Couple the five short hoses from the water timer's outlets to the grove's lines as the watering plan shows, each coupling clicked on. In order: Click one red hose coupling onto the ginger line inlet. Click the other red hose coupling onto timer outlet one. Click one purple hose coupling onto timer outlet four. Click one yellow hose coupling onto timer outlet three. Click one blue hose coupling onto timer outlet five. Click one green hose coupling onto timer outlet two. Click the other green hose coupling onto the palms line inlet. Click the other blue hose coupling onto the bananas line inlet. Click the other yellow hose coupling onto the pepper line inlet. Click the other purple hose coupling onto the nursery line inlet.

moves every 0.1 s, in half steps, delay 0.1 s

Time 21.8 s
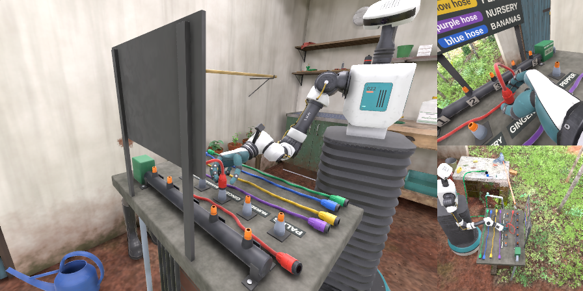C516 R506570397482557420402489514036t516522624i524573625m507573626r490540563l478540557e590570490

R523458562502498499500r500500502
R537438552503494503500t500498500r500500502l501500501
R554424525507490506500
R566418494507486508500l500499501
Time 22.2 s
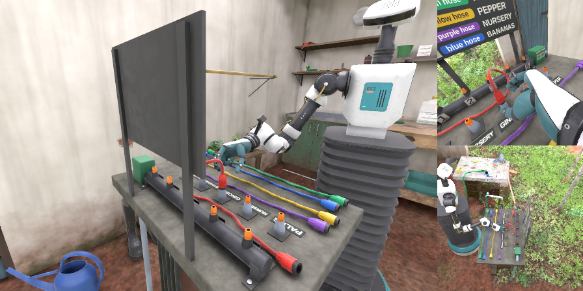C516 R510563407483558420402488513046t515516624i524577625m507577626r490540565l478540558e586566505

R571416478507484508500l500499501
R570426463510482509500
R570438448511478513500
R561464430511476513500
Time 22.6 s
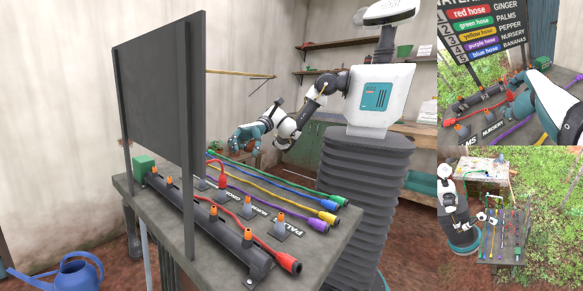C516 R524547404487562422402482502046t515516624i524577625m507577626r490540566l478539559e587568500

R551488415514474514500
R541512404514474514500
R530530403514476514500
R523540406511478513500
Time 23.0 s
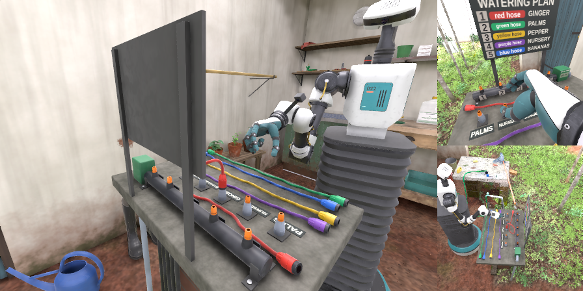C516 R535544388495568427405473482046t515516624i524577625m507577626r490540566l478539560e601572474

R519544408509478514500
R516548406509480514500
R511548410509482512500
R507552410508484510500
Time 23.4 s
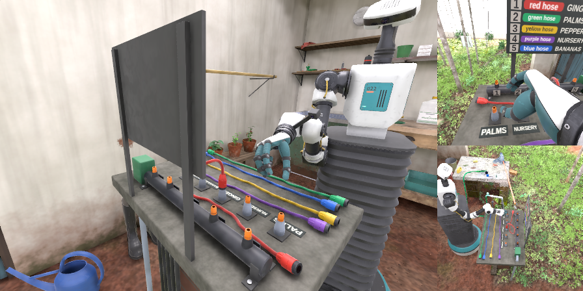C516 R539554369499573432412467466046t515516624i524577625m507577626r490540566l478539560e609570459

R499554413507486508500
R494558415505488507500
R491558418505490507500
R493548434504494505500
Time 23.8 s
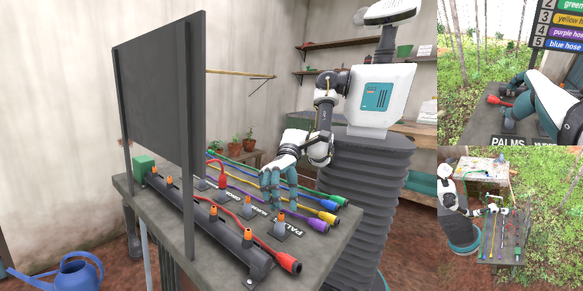C516 R539566350502577436419464454046t515516624i524577625m507578626r490540566l478539560e608564449

R497522469
hold
R500496504498500501500
hold
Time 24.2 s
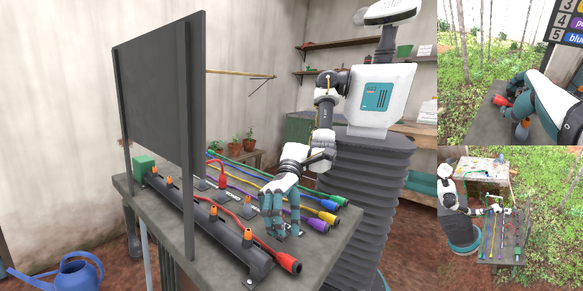C516 R538573341502578438421463451046t515516624i524577625m507577626r490540566l478539560e607561444

hold
hold
hold
R507508489510508505500t500504500i500498500m500497499
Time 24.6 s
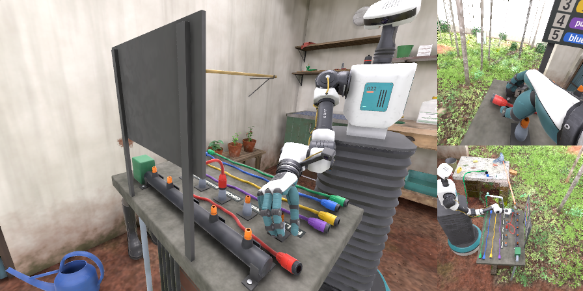C516 R538573341502578437421463451046t515516624i524577625m507577626r490540566l478539560e606561444

R508520476517514511500t501513498i499494499m499493498r500500498l501500498
R510526469517514511500t500506499i500497499m500497499r500501500l501500500
R507530472512510508500t501517496i499491498m500492498r500501498l500500498
R502530476t499495501i500501501m500501501r500500501l500500501
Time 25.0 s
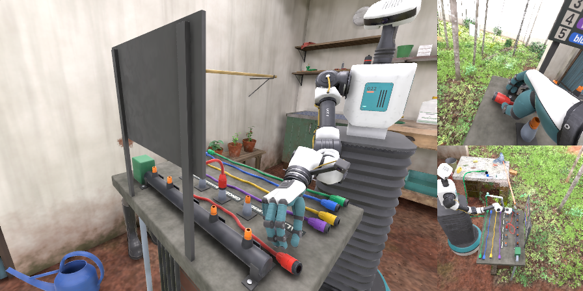C516 R539578337493584445419463454032t516525623i523572624m506573624r490540565l479539559e609558439

R499528481t499495501i500500501m500500501
R498516488t499492502
R499506496t500501501i500497500m500497501
R499500498t501507499m500497499r500500499l500500499
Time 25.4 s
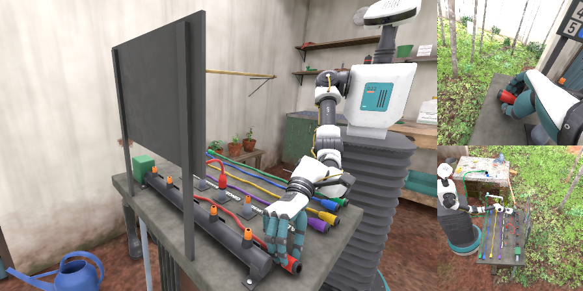C516 R538583333491584446419463454033t515523624i523571625m506571625r490540566l479539559e607555436

R499502498502500499500t501520495i499490498m500491497r500500497l500500498
R500502500507502489500t503531488i499484495m499485494l501500497
R503500503510502481500t502523491i499487496m499488496r500500497
R508500504514500475500t501514496i499491498m500492498r500500497l501501497
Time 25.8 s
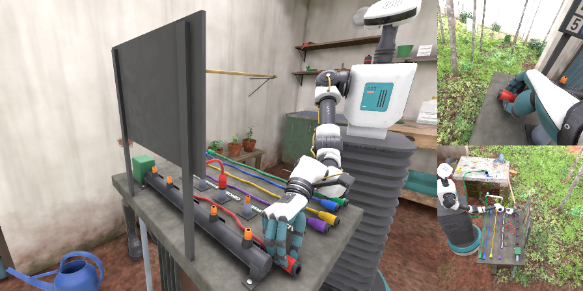C516 R538583333495586449417468454019t516532622i524567625m506567624r490540563l479539557e606554435

R508502505516498475500t500504499i499495499m500496499r500500497
R510502505515500473500t500501500i499497500m500497500r500500497l500500498
R510502505514500475500t500500501m500498500r500500497l500500498
R508502504509500484500t500499501i499497500l500500498
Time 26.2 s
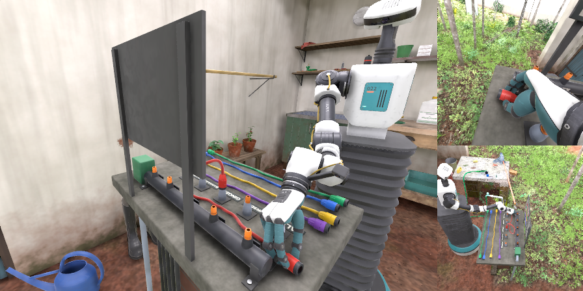C516 R539584334511590458413488452022t516531623i524568625m506567625r491540559l479540554e603550432

R505500502t500498501i499498500m500499500r499501499l500501499
Rt500499500m500501500r499502500l500501500
Rt501503499i500498499m501500500r500501502l500500502
Rt502515495i499492497m500495498
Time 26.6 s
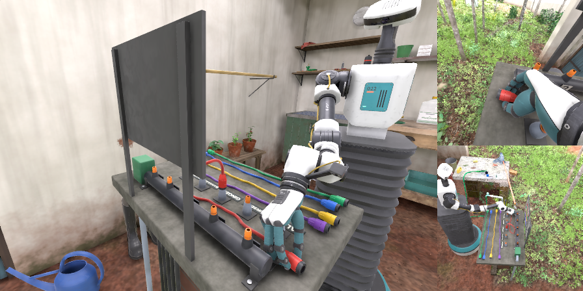C516 R540584335515590460413493451024t515529624i523568626m506567625r490541558l478541553e601548431

Rt502526490i499487495m499488495r500500501l500500501
Rt503530487i498483495m499485494r500501498l500501499
Rl500501498
Rt504530487i498482495m500486495r500501498
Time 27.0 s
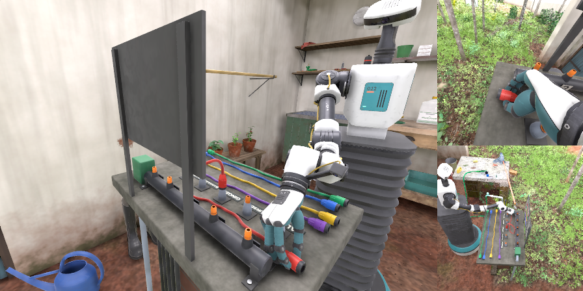C516 R540584335515590460413493451019t515532623i523567625m506565624r490542559l478541553e601548431

Ri498482494r499501498l500500498
Rm499485494
hold
hold
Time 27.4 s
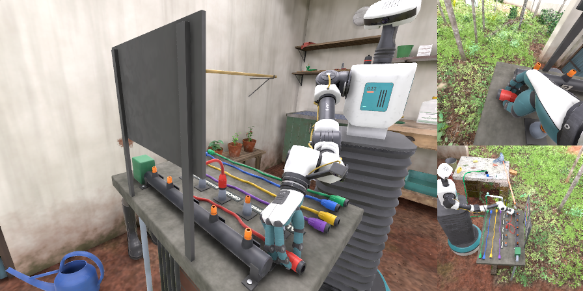C516 R540584335515590460413493451019t515532623i524566625m506565624r490543556l478541551e601548431

R501472502
R498446507
R489424523
R484422536
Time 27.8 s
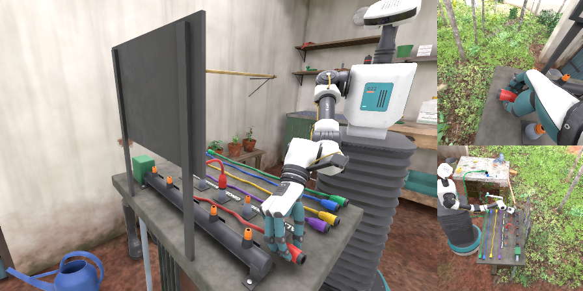C516 R539577335515590460413493451019t515531623i524566625m505564624r489543556l478541551e601548431

R487448528
R496476512
R503496501
hold
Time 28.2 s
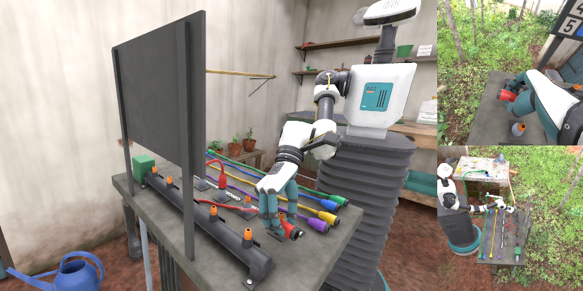C516 R537569340515590460413493451019t515531623i524566625m505564624r489543556l478541551e599548432

hold
hold
hold
hold
R500480500505492513500
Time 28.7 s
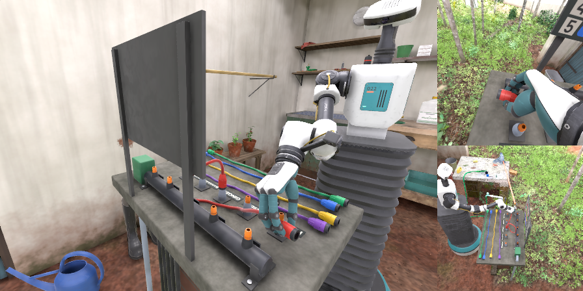C516 R537569340515590460413493451019t515531623i524566625m505564624r489543556l478541551e599548432

R497466499507482525500
R497456497507478531500
R497458499507478531500
R497458499508478533500
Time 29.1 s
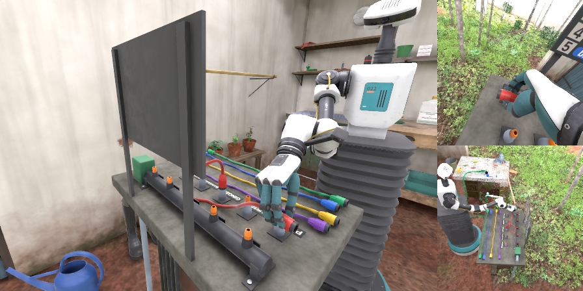C516 R535563340504594465421481441019t515531623i524566625m505564624r489543556l478541551e600547431

R497458499508480533500
R497460499507480531500
R497462499507478531500
R497466499507478531500
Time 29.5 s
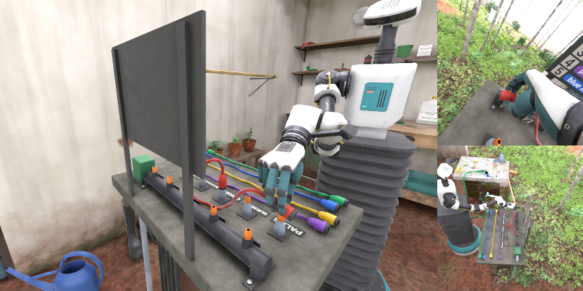C516 R533556339487594470437469429019t515531623i524566625m505564624r489543556l478541551e601546430

R497470499507478531500
R496474500507480531500
R496476500508480533500
R496480500508478533500
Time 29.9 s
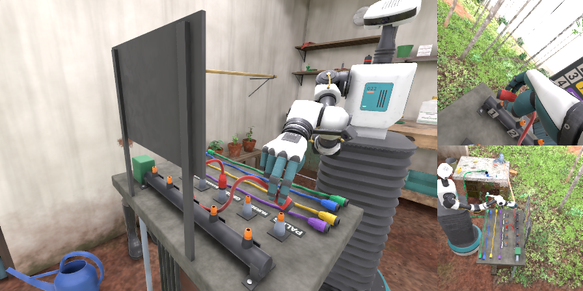C516 R531550339470591472457461419019t515531623i524566625m505564624r489543556l478541551e601546430

R497482499507478531500
R496486500507480531500
R496488500507480531500
R494492500507478531500
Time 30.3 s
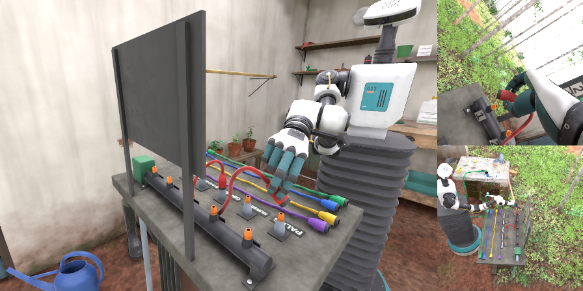C516 R529547339454584471479458412019t515531623i524566625m505564624r489543556l478541551e601547430

R494492502507478531500
R494494502508478533500
R496496500508478533500
R496498500507478531500
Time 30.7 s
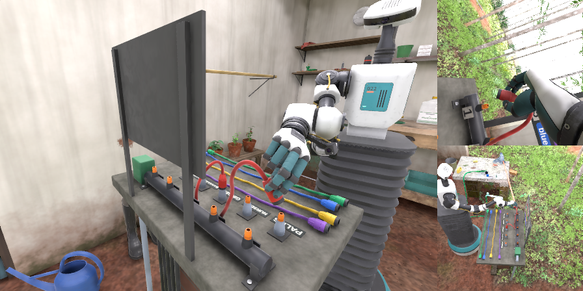C516 R527546339441573467503461408019t515531623i524566625m505564624r489543556l478541551e600549432

R494500500507480531500
R493500503507480531500
R492500501508478533500
R492502501507478531500
